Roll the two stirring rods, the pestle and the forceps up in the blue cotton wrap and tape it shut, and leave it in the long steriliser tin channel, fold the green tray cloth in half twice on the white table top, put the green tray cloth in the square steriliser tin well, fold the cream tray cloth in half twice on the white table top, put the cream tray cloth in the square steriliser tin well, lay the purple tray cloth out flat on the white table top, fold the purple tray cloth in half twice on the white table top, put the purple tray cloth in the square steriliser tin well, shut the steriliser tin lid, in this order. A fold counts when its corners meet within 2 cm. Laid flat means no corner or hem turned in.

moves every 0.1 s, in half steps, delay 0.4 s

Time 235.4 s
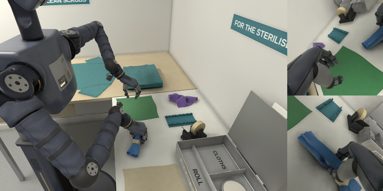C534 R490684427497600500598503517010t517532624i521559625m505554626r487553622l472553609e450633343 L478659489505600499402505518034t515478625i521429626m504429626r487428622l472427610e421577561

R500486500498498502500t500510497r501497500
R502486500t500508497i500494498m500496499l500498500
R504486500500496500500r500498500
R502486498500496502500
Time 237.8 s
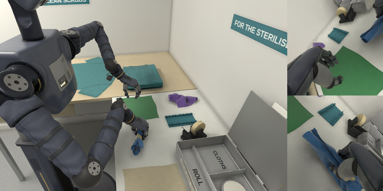C534 R491676426493600498596507526000t517540623i520554625m504547625r487548622l472549609e454629341 L479659489505600499402505518034t515478625i521429626m504429626r487428622l472427610e421577561

hold
hold
hold
hold
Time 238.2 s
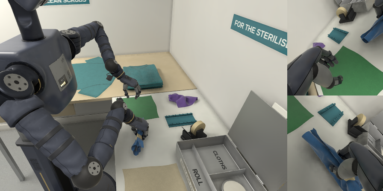C534 R491676426493600498596507526000t517540623i520554625m504547625r487548622l472550609e454629341 L479659489505600499402505518034t515478625i521429626m504429626r487428622l472427610e421577561

hold
hold
hold
hold
hold
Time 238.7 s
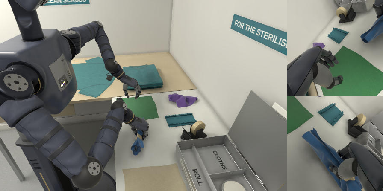C534 R491676426493600498596507526000t517540623i520554625m503546625r487548622l472550609e454629341 L479659489505600499402505518034t515478625i521429626m504429626r487428622l472427610e421577561

hold
hold
hold
hold
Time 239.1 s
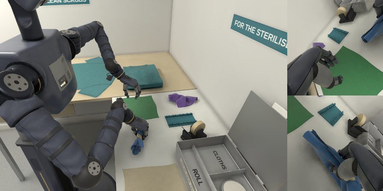C534 R491676426493600498596507526000t517540623i520554625m503546625r487548622l472550609e454629341 L479659489505600499402505518034t515478625i521429626m504429626r487428622l472427610e421577561

hold
hold
R500496500500498500500
R500494498498498498500
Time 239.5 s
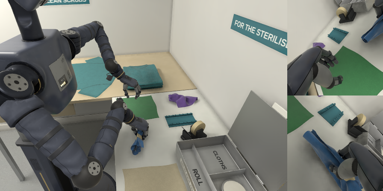C534 R491676426493600498596507526000t517540623i520554625m503546625r487548622l472550609e454629341 L479659489505600499402505518034t515478625i521429626m504429626r487428622l472427610e421577561

R502492498496498498500
R502492498496496498500
R500492498496496498500
R500492498
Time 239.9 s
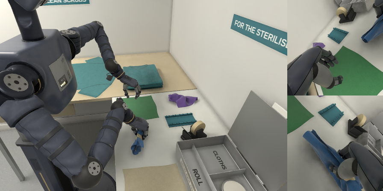C534 R491675426493600498596507526000t517540623i520554625m503546625r487548622l472550609e454629341 L479659489505600499402505518034t515478625i521429626m504429626r487428622l472427610e421577561

R500492500498496500500
R502492498496496498500
R502494498496496498500
R500494500
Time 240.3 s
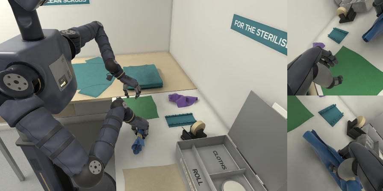C534 R491674425494600495596507528000t517540623i520554625m503546625r487548622l472550609e455628341 L479659489505600499402505518034t515478625i521429626m504429626r487428622l472427610e421577561

R500492498496498498500
R502492498496496498500
R502492498496496500500
R500492498496496500500
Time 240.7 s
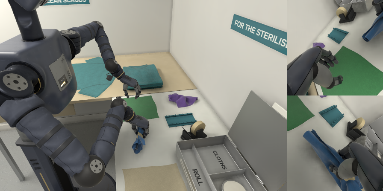C534 R492673425495600492595507531000t517540623i520554625m503546625r487548622l472550609e456627341 L479659489505600499402505518034t515478625i521429626m504429626r487428622l472427610e421577561

R502492498498496498500
R502492496498496498500
R503492494496496498500
R503490494496496498500
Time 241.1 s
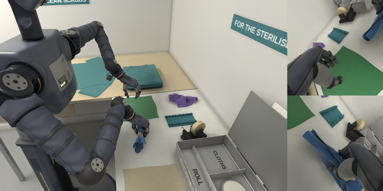C534 R492672424496599489594508533000t517540623i520554625m503546625r487548622l472550609e457626341 L479659489505600499402505518034t515478625i521429626m504429626r487428622l472427610e421577561

R503490494498494498500
R503490494498494498500
R503492492496496498500
R503492492496496498500e509486493
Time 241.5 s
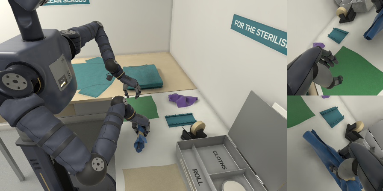C534 R492670423498599486593507536000t517540623i520554625m503546625r487548622l472550609e458625341 L479659489505600499402505518034t515478625i521429626m504429626r487428622l472427610e421577561

R503490494498494500500
R503490494498494500500
R503490494496496498500
R503492494496496498500
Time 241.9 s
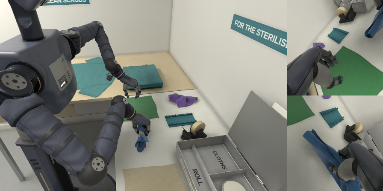C534 R493668422499599484592507539000t517540623i520554625m503546625r487548622l472550609e458623339 L479659489505600499402505518034t515478625i521429626m504429626r487428622l472427610e421577561

hold
hold
hold
hold
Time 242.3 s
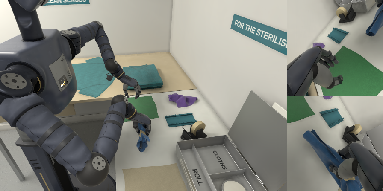C534 R494667420501598482590507543000t517540623i520554625m503546625r487548622l472550609e460621338 L479659489505600499402505518034t515478625i521429626m504429626r487428622l472427610e421577561

hold
R509494489500498500500
R520488476
R526484463
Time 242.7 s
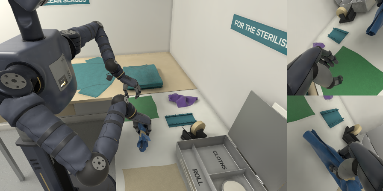C534 R494666420501598481590507543000t517540623i520554625m503546625r487548622l472550609e460620338 L479659489505600499402505518034t515478625i521429626m504429626r487428622l472427610e421577561

R530484457500498500500
R535482454
R535482454500498500500
R534484456 L500500500
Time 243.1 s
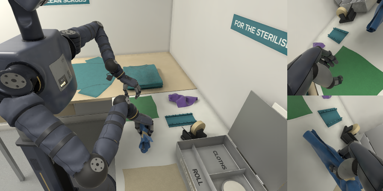C534 R497665416501598481589508544000t517540623i520554625m503546625r487548622l472550609e460619335 L479659490505600499402505518034t515478625i521429626m504429626r487428622l472427610e421577561

R534484456500498500500
R534482456
R536482456500498500500e495472468
R536484456e495472472
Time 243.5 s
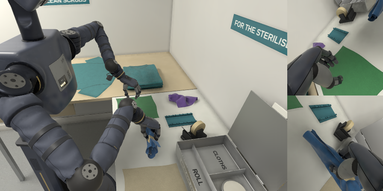C534 R505661406501598481589507545000t517540623i520554625m503546625r487548622l472550609e458614327 L479659489505600499402505518034t515478625i521429626m504429626r487428622l472427610e421577561

R538486458500498500500e494478477
R540488462e496482482
R544490461e499484486
R547492465500498500500e501486492
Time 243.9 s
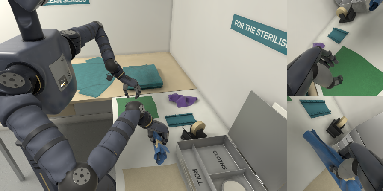C534 R512658396502598481588507547000t517540623i520554625m503546625r487548622l472550609e457609321 L479659489505600499402505518034t515478625i521429626m504429626r487428622l472427610e421577561

R547492467e504486496
R549494469
R551498473
R552498477502498500500
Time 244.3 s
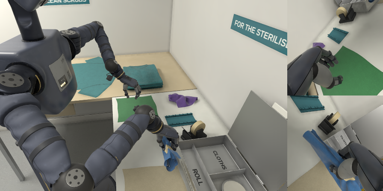C534 R522656388502598481588508548000t517540623i520554625m503546625r487548622l472550609e456605317 L479659489505600499402505518034t515478625i521429626m504429626r487428622l472427610e421577561

R552498477502498502500
R552500477
R552502479
R554502480
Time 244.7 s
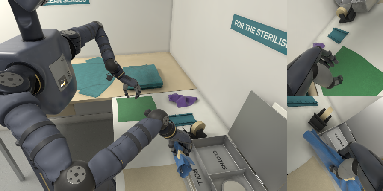C534 R533656381501598482587508549000t517540623i520554625m503546625r487548622l472550609e458603317 L479659489505600499402505518034t515478625i521429626m504429626r487428622l472427610e421577561

R552500481500500500500
R543500484
R531498487
R515498492
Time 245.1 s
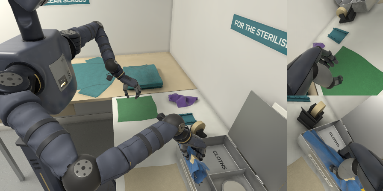C534 R545656376500598482587508549000t517540623i520554625m503546625r487548622l472550609e461601321 L479659489505600499402505518034t515478625i521429626m504429626r487428622l472427610e421577561

hold
hold
hold
hold
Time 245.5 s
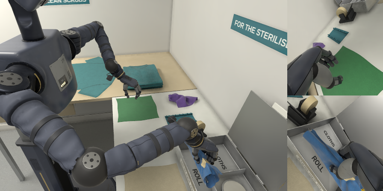C534 R553657372500598483587509549000t517540623i520554625m503546625r487548622l472550609e465601326 L479659489505600499402505518034t515478625i521429626m504429626r487428622l472427610e421577561

R500510500
R500524500500500502500
R498532500
R498534500500502502500e501506508
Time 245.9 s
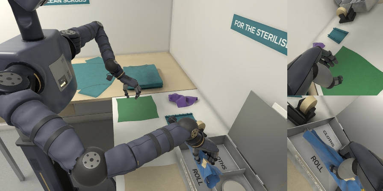C534 R553657372500598482587508549000t517540623i520554625m503546625r487548622l472550609e465601326 L479659489505600499402505518034t515478625i521429626m504429626r487428622l472427610e421577561

R498534498500502502500
R500532500500502502500
R498530500
R498524500
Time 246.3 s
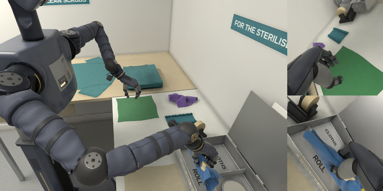C534 R553662372499598483587509549000t517540623i520554625m503546625r487548622l472550609e465603327 L479659489505600499402505518034t515478625i521429626m504429626r487428622l472427610e421577561

R498522498500502500500
R498518500502502500500
R500514500
R500514500
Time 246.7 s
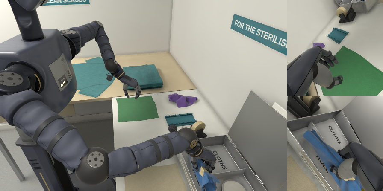C534 R553669372498598483587511548000t517540623i520554625m503546625r487548622l472550609e465605330 L479659489505600499402505518034t515478625i521429626m504429626r487428622l472427610e421577561

R498516500
R498516500500500502500
R498514500500502502500
R500512500
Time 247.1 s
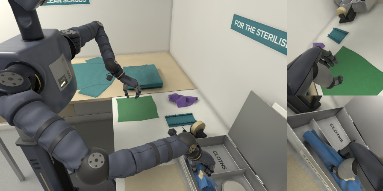C534 R553674372497599484587510547000t517540623i520554625m503546625r487548622l472550609e465607331 L479659489505600499402505518034t515478625i521429626m504429626r487428622l472427610e421577561

R500514500
R498512500502500500500
R498506500
hold
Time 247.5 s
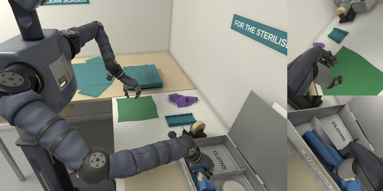C534 R553678372496599484588511547000t517540623i520554625m503546625r487548622l472550609e465608332 L479659489505600499402505518034t515478625i521429626m504429626r487428622l472427610e421577561

hold
hold
hold
R500502500500502500500
